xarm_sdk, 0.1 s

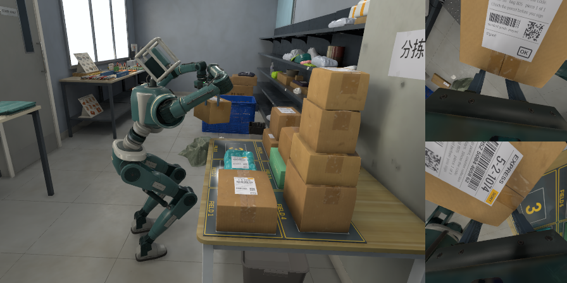R 368 -74 952, -4 -4 -100, 79 -61 0, 65. L 410 133 956, 17 6 -98, -98 -13 -17, 44. Base. Camera -359 -1586 1307, 41 85 -34, 90 -43 3
right.set_servo_cartesian([367.9, -74.2, 952.3, -179.8, 3.1, 52.3])
right.set_gripper_position(500)
left.set_servo_cartesian([409.6, 133.2, 955.9, -170.0, 2.4, -82.0])
left.set_gripper_position(339)
base.move(0.0, 0.0, 0.0)

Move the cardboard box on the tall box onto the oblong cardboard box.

right.set_servo_cartesian([366.9, -69.0, 955.4, -180.1, 2.2, 53.3])
right.set_gripper_position(455)
left.set_servo_cartesian([408.6, 127.8, 958.6, -170.0, 1.7, -81.2])
base.move(8.2, -25.2, -2.4)
